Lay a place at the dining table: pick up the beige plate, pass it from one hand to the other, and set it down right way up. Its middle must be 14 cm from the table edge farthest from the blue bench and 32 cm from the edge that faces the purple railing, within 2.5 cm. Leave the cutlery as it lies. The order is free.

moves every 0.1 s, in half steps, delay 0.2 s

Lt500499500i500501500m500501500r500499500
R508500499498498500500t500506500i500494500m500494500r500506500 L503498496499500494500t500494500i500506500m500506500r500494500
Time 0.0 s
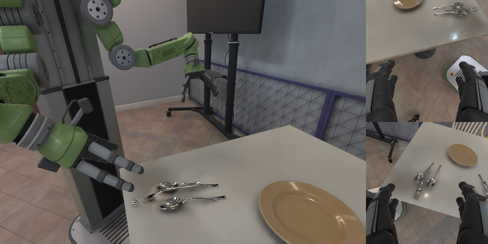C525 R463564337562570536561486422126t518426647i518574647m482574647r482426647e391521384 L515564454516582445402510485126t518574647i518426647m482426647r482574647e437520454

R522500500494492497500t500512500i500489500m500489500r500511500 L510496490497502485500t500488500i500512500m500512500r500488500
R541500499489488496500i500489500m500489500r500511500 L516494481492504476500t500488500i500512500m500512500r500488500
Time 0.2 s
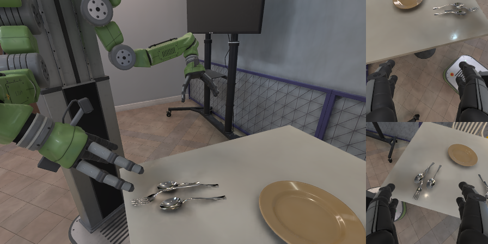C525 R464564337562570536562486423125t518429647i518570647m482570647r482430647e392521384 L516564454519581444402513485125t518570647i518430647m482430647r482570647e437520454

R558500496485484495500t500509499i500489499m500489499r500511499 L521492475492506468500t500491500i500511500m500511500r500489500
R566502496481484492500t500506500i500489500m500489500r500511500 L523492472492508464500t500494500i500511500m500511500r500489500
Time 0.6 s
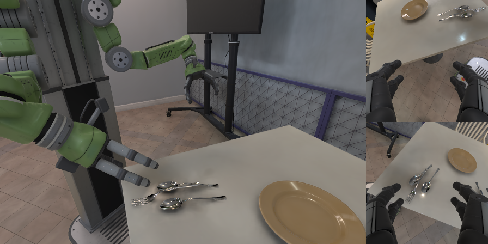C525 R476564336561571535569475432098t518441647i518556647m482556647r482444647e395522378 L521562448533572439406533489098t518558647i518444647m482444647r482556647e433522452

R566502496479486490500t500507500i500489500m500489500r500511500 L521490471491508462500t500494500i500511500m500511500r500489500
R564502497479488490500t500508500i500489500m500489500r500511500 L521490471493510462500t500493500i500511500m500511500r500489500
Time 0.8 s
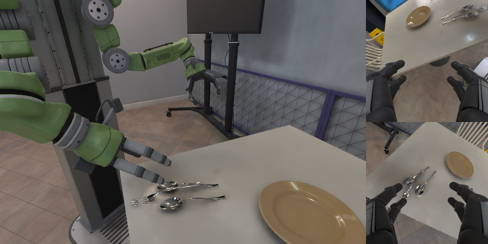C525 R481565336561572534571469437091t518444647i518551647m482551647r482449647e397523376 L523561445539567436410543490091t518556647i518449647m482449647r482551647e430523451

R562502497479488490500t500508500i500488500m500488500r500512500 L521492471493510462500t500492500i500511500m500511500r500489500
R559504499478490488500t500508500i500488500m500488500r500512500 L521492471493510462500t500491500i500512500m500512500r500488500
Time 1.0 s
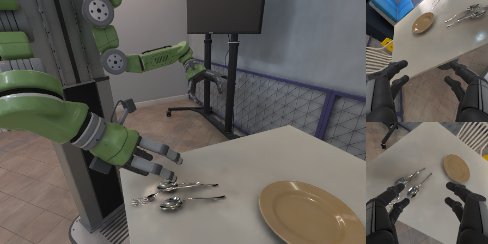C525 R488565335562572532573463443080t518449647i518544647m482544647r482455647e400523374 L526560442545560433416554492080t518552647i518456647m482456647r482544647e429524450

R557504498478490488500t500509500i500488500m500488500r500512500 L520492471495510462500t500491500i500510500m500510500r500490500
R553504498478492488500t500509500i500488500m500488500r500512500 L520492471495512462500t500491500i500505500m500505500r500495500
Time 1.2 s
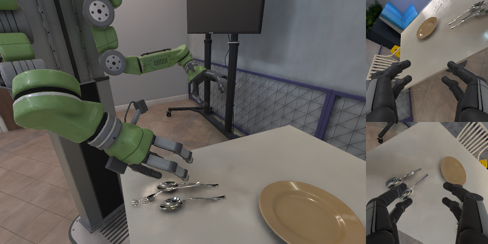C525 R495565335563572529574456449068t518454647i518537647m482537647r482463647e402524372 L528559439550551430424565493069t518547647i518462647m482462647r482538647e427525450

R553504498478492488500t500510500i500488500m500488500r500512500 L520490471492512464500t500490500i500504500m500504500r500496500
R551506499478492488500t500512500i500494500m500494500r500506500 L520490471492510464500t500499499
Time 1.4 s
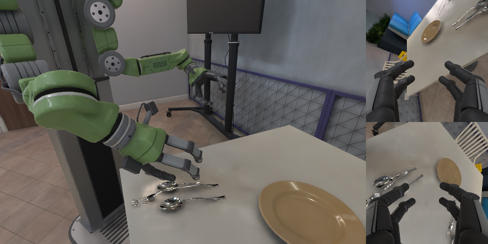C525 R502566334566571525573447457052t518461647i518529647m482529647r482471647e404524371 L531558435554541426436576496057t518540647i518467647m482467647r482533647e427526451

R549506499478492488500t500512500i500494500m500494500r500506500 L518490471493510462500t500492499i500515497m500515497r500485497
R547504498478494488500t500512500 L518492471493512462500t500497500i500501500m500501500r500499500
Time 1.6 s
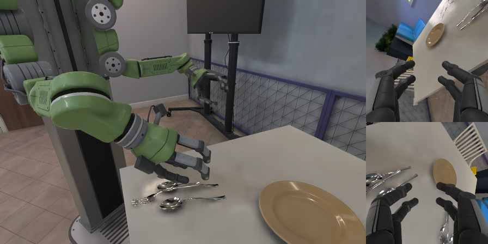C525 R506567334567570522572443462043t518466647i518525647m482525647r482475647e406525370 L533557432555534424443582496052t518536647i518468647m482468647r482532647e427527452

R545504498476494487500t500503499i500493498m500493498r500507498 L518490471492512464500t500495500
R543506500476494487500t500512496i500480493m500480493r500520493 L518490471492512464500t500498500
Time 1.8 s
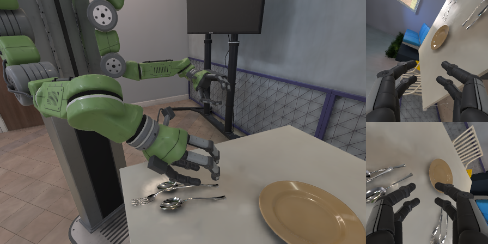C525 R512567333570569518571437468033t518473647i518523647m482523647r482477647e408525370 L535556429556525421455589496042t518533646i518476646m482476646r482524646e428528453

R541506499478494486500t500504500i500499500m500499500r500501500 L516490470490512464500
R541506499478494486500t500508499i500492498m500492498r500508498 L516490470490512464500
